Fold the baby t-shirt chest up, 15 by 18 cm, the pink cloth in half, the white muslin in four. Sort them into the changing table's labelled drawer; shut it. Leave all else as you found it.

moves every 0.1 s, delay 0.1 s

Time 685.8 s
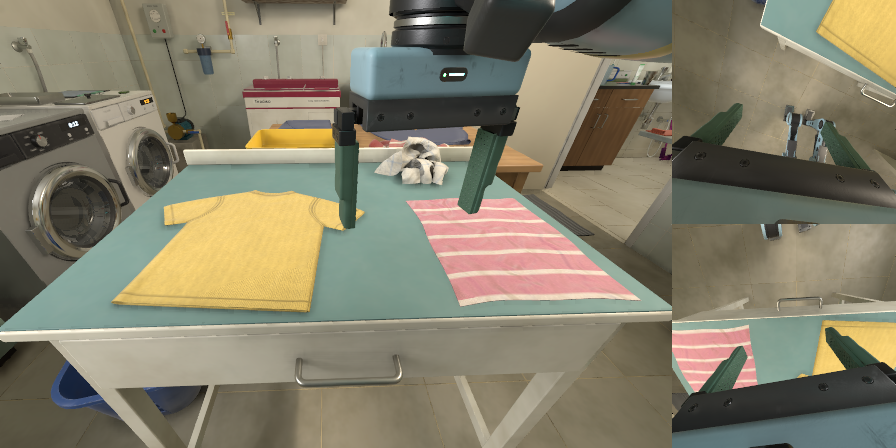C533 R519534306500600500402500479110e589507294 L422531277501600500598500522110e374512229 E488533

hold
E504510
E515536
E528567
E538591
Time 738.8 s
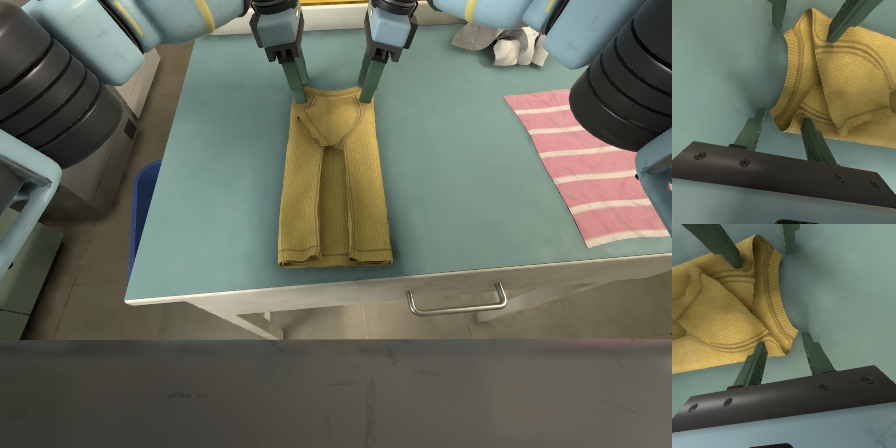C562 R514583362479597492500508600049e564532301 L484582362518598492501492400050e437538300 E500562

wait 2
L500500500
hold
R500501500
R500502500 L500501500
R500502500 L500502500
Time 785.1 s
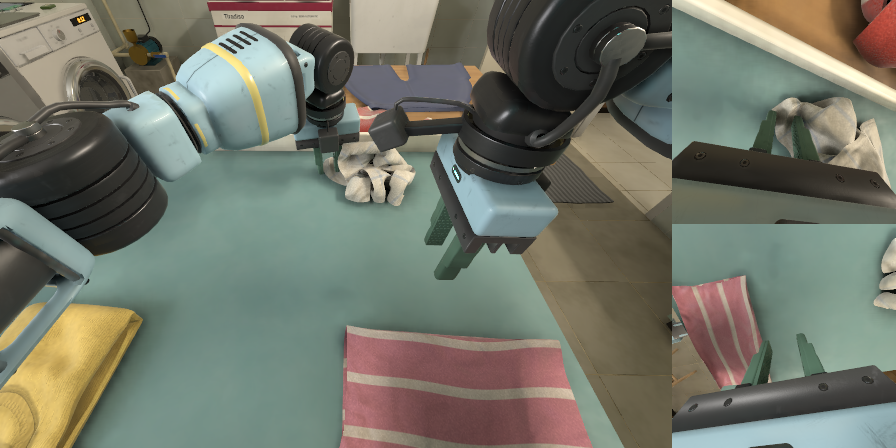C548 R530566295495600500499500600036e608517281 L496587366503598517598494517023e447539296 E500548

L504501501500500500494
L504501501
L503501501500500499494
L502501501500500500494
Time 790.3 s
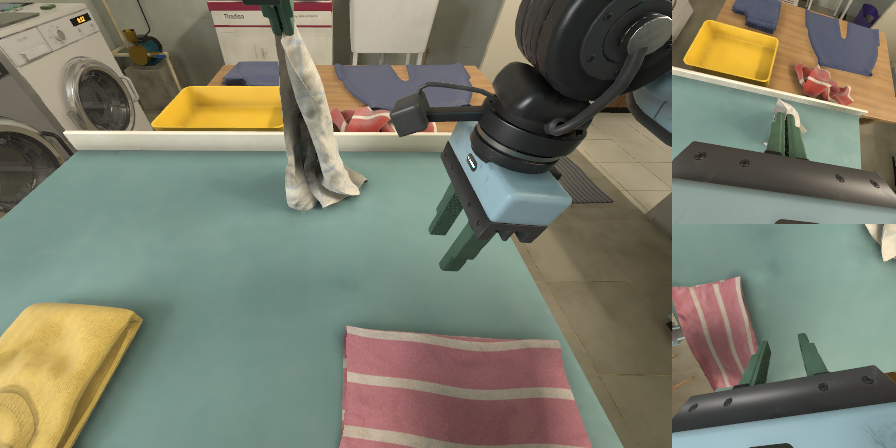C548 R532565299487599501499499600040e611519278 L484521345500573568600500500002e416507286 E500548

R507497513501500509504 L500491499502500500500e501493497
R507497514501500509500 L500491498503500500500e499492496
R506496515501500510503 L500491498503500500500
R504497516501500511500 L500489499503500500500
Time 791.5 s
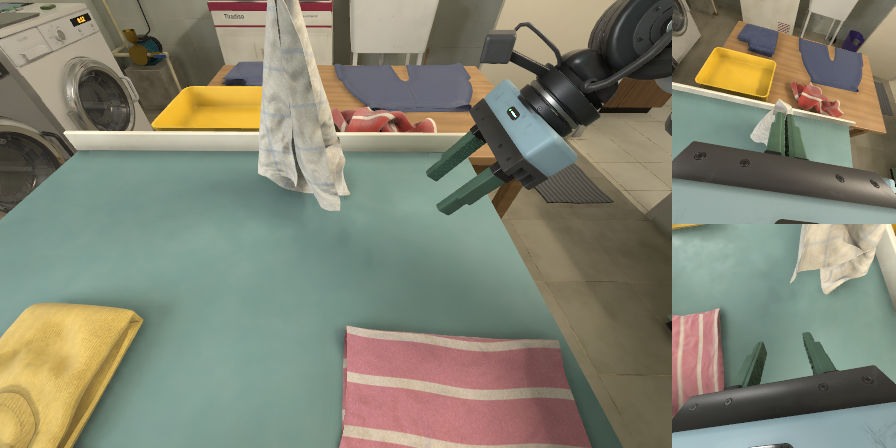C548 R534562320443582505499493600055e624534271 L484507343499564577600500501002e416501283 E500548

R494500517502499510500 L500489499503500500500
R494499517502499510500 L500489499503501500500
R494500515502500510500 L500491498503501500500
R496500509501500506500 L500495499502500500500e502506504
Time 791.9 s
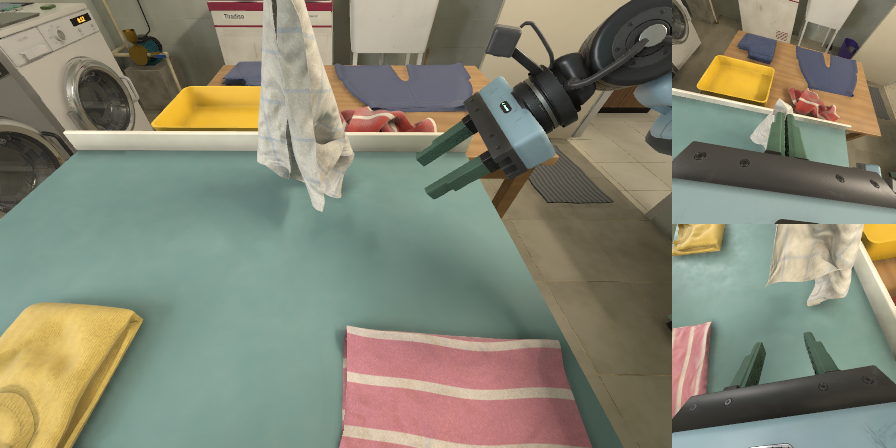C548 R532561327431572507499490599055e623538272 L484503343500560580600500500002e416499282 E500548

R499500503500500502503 Le505513509
Le505513509
R498500503501500502500 L500498500
R495501509501499505500 L500494499502500500500e502502502
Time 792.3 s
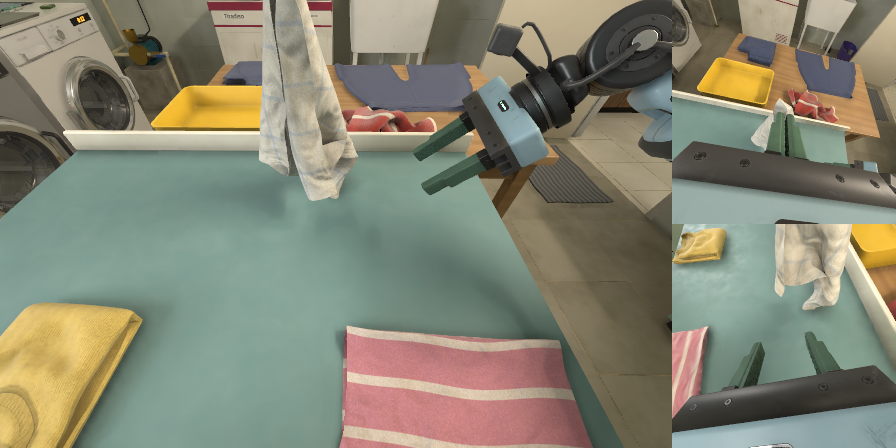C548 R531561329428569507499489599058e623540272 L484502342500560580600500500002e417503284 E500548

R495501510501499506500 L500493499e503504503
Le504508505
R500500501 Le506511507
R500499501500500501500 L500499499e506511507
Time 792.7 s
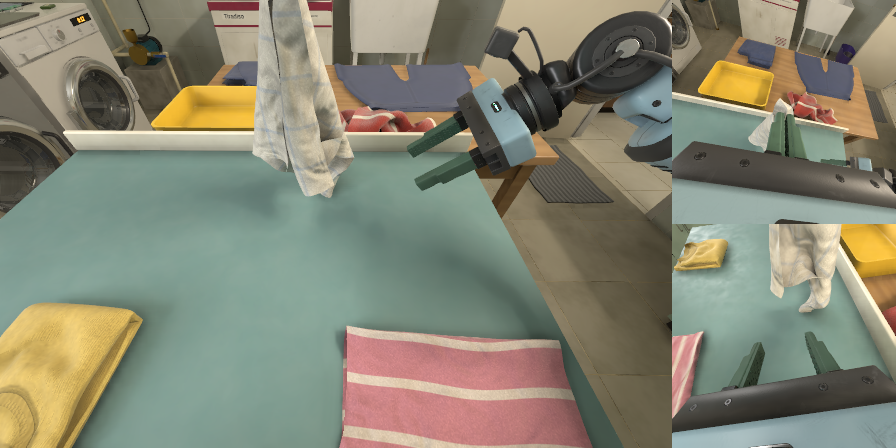C548 R529562332424565507499488599058e622542273 L484500342500558581600500500002e418505286 E500548

R497500506500500503500 L500496499501500500500
R495501511501500506503 L500494499502500500500
R494501511502500507500 L500493499502500500500
R495501509501500506500 L501494499502500500500e502502501
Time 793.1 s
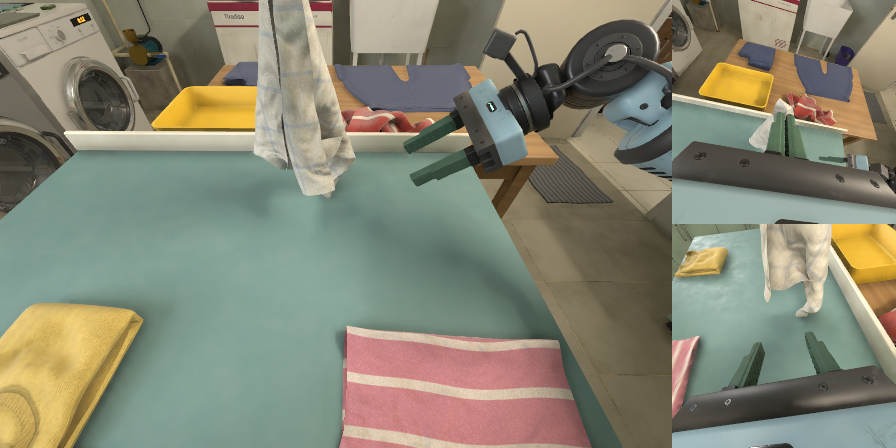C548 R528562335420560508500487599061e621544274 L484498342499557582600500501002e420508288 E500548

R497500506 Le502504502
hold
R500500500
L500500500
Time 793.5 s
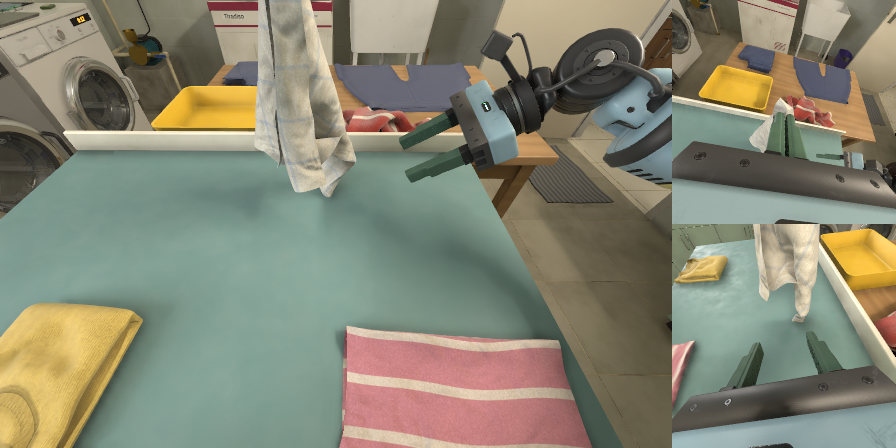C548 R527562337418557508500486599061e620546275 L484497342500556583600500501002e421508288 E500548

hold
hold
hold
hold
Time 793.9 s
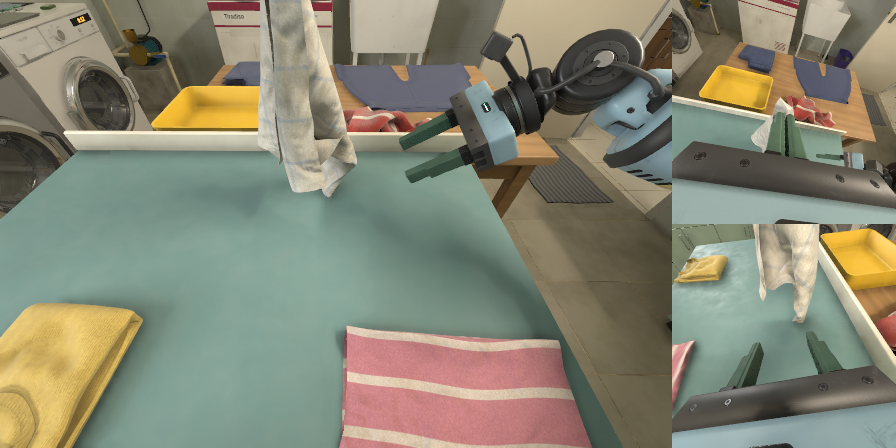C548 R527562337418557508500486599061e620546275 L484497342499556583600500501002e421508288 E500548

hold
hold
hold
hold
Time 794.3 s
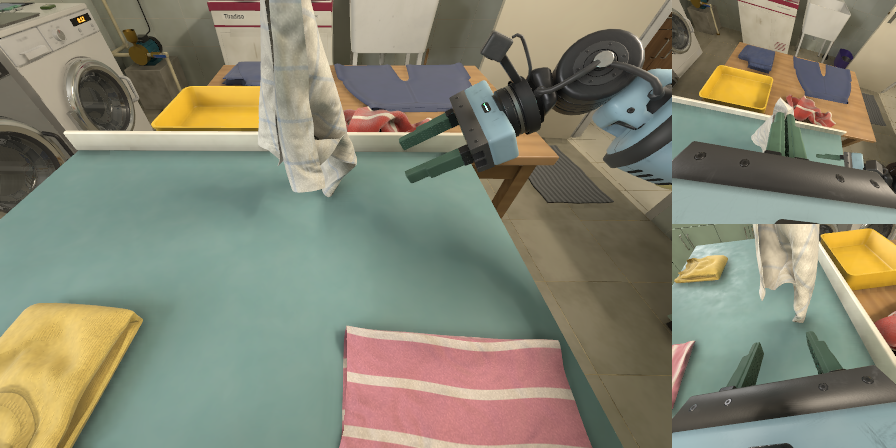C548 R527562337418557508500486599061e620546275 L484497342499556583600500501002e421508288 E500548

hold
hold
hold
hold
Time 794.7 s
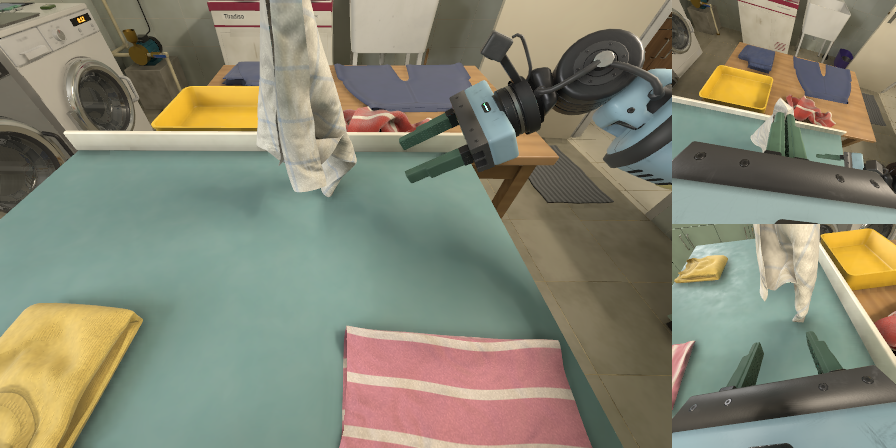C548 R527562337418557508500486599061e620546275 L484497342499556583600500501002e421508288 E500548

hold
hold
hold
R495499497499499502497
R489499495498499505495
